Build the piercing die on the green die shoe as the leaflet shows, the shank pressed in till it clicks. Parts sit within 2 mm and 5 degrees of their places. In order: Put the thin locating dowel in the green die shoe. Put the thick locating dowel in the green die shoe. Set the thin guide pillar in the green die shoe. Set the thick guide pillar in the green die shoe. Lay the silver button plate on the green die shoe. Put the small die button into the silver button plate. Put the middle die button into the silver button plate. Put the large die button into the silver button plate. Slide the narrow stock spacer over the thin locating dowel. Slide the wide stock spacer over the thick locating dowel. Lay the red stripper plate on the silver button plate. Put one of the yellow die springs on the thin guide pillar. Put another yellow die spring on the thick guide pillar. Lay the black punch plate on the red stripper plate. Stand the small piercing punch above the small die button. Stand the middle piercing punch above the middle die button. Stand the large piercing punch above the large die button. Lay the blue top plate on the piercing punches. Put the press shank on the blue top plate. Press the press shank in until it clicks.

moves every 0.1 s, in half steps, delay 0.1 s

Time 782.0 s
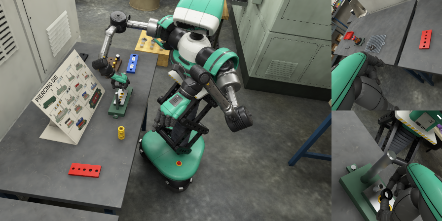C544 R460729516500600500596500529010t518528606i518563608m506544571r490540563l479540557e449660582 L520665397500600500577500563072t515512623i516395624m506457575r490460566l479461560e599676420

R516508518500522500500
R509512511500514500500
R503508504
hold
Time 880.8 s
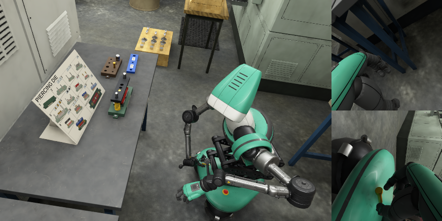C544 R618892503577564493510500600017t515524624i515569626m506543574r490541566l479539560e578798536 L558774378500600500599500515055t515488624i524419626m506418626r490460566l479461559e664715360

R506504501
R504504500
R504502500
hold
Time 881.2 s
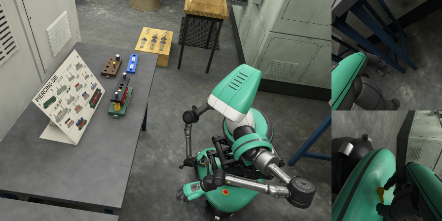C544 R619893503577564493510500600017t515524624i515569626m506543574r490541566l479539560e578798535 L558774378500600500599500515055t515488624i524419626m506418626r490460566l479461559e664715360

R502500500
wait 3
Rt500499500i499503500
R500500500t500492501i499511501
Rt500479502i499524501
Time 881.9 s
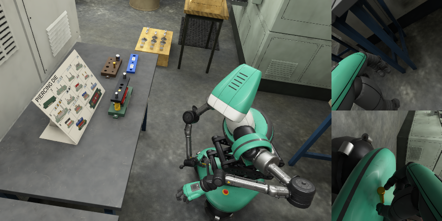C544 R620894503577564493510500600018t515523624i515570626m506543574r490541566l479539560e579798535 L558774378500600500599500515055t515488624i524419626m506418626r490460566l479461559e664715360

Rt500469500i500531499
Rt500472497i501526496
Ri501514497
Rt500492498
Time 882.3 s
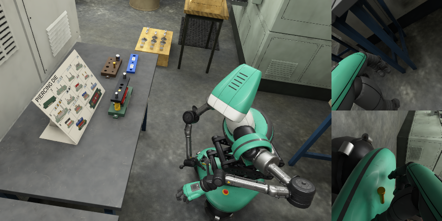C544 R620894503577564493510500600065t515493624i515603624m506543574r490541566l479539560e579798535 L558774378500600500599500515055t515488624i524419626m506418626r490460566l479461559e664715360

hold
hold
Rt500511502i500495502
Ri500490502
Rt500511501i500489501
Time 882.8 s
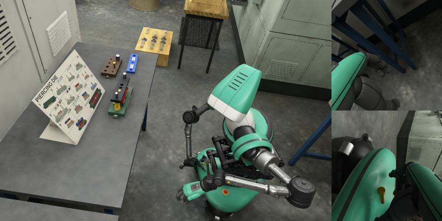C544 R620894503577564493510500600069t515489623i515605624m506543574r490541566l479539560e579798535 L558774378500600500599500515055t515488624i524419626m506418626r490460566l479461559e664715360

Rt500509498i500488497
Rt500509493i500490492
Rt500511488i500488486
Rt501511484i501489485
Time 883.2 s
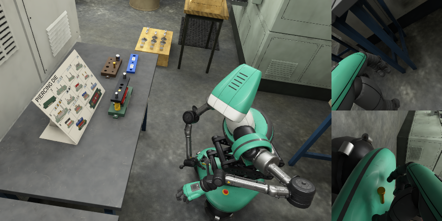C544 R620894503577564493510500600046t515505623i515588622m506543574r490541566l479539560e579798535 L558774378500600500599500515055t515488624i524419626m506418626r490460566l479461559e664715360

Rt500505491i500496493
Rt500504493i500498495
Rt500507498i500495500m500500499r500500499l500500499
Rt500501498i500499498m499500500r499500500l500499500
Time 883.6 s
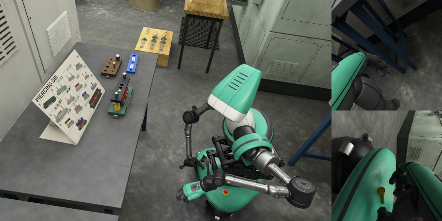C544 R620894503577564493510500600032t516514609i516579610m506543574r490541566l479539560e579798535 L558774378500600500599500515055t515488624i524419626m506418626r490460566l479461559e664715360

Rt500505499i500495499m500500499r500500499l500500499
Rt500498499i500502499m500500501r500500501l500500501
hold
hold
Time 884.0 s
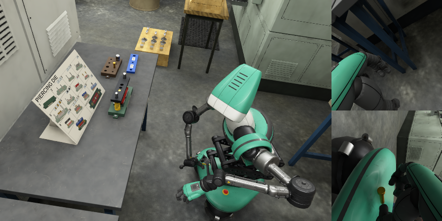C544 R620894503577564493510500600026t516518607i516575608m506543574r490540566l479539560e579798535 L558774378500600500599500515055t515488624i524419626m506418626r490460566l479461559e664715360

hold
hold
Rm500500499r500500499l500500499
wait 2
R502502500
R504504500
R504504500
R502504500
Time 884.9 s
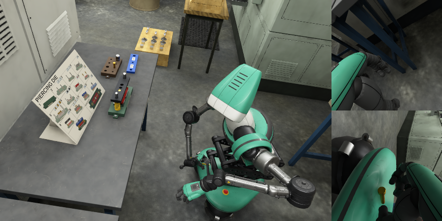C544 R620894503577564493510500600029t516516607i516577608m506543574r490540566l478539559e579799535 L558774378500600500599500515055t515488624i524419626m506418626r490460566l479461559e664715360

R502502500
hold
hold
hold
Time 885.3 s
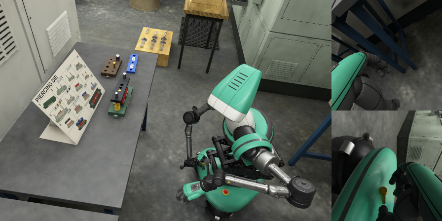C544 R621895504577564493510500600029t516516607i516577608m506543574r490540566l478539559e579799535 L558774378500600500599500515055t515488624i524419626m506418626r490460566l479461559e664715360

Rt500500501i500501502
Rt502496508i499507510
Rt502487515i498517516
Rt499477515i499522513
Rt500477509i501517507
Rt498485502i501511500
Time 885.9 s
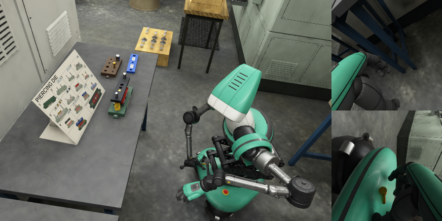C544 R621895504577564493510500600056t516500623i514598624m506543574r490540566l478539559e579799535 L558774378500600500599500515055t515488624i524419626m506418626r490460566l479461559e664715360

Rt499492499
hold
Ri500501500
Rt500509501i500490502
Rt500512501i500484502
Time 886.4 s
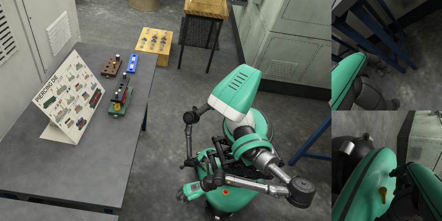C544 R621895504577564493510500600072t515487623i515606623m506543574r490540566l478539559e579799535 L558774378500600500599500515055t515488624i524419626m506418626r490460566l479461559e664715360

Rt500512501i500484501
Rt500512500i500488500
Rt500513500i500488500
Rt500513500i500488500
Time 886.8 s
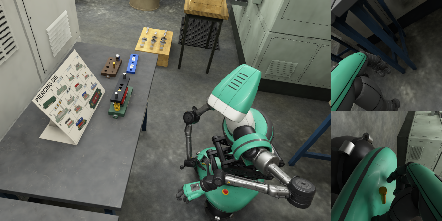C544 R621895504577564493510500600049t515501624i515588625m506543574r490540566l478539559e579799535 L558774378500600500599500515055t515488624i524419626m506418626r490460566l479461559e664715360

Rt500512500i500488500
Rt500511500i500488500
Rt500510500i500489500
Rt500509500i500495500
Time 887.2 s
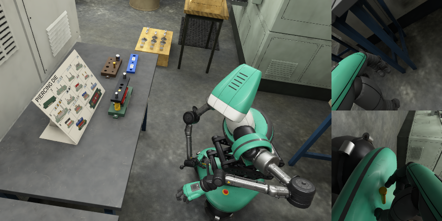C544 R621895503577564493510500600027t515516624i515573626m506543574r490540566l478539559e579799535 L558774378500600500599500515055t515488624i524419626m506418626r490460566l479461559e664715360

Rt500509500i500495500
Rt501507498i501489497
Rt500499500i500499500
Rt500501500i500501500
